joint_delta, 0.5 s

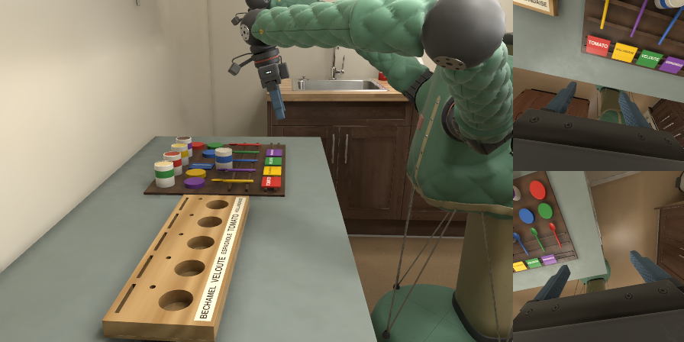R joints 133 46 -109 102 -60 97 -127, 703 -231 294, 0 0 -100, 0 -100 0, 110. L joints 138 53 -122 113 129 -98 52, 614 290 208, -26 0 -97, 0 -100 0, 78. Torso joints 477. Base. Camera 596 1368 429, 7 -94 -34, -100 -7 -1

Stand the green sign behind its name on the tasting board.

R501501500501500500501500 L398389495440571531514500 B500500500
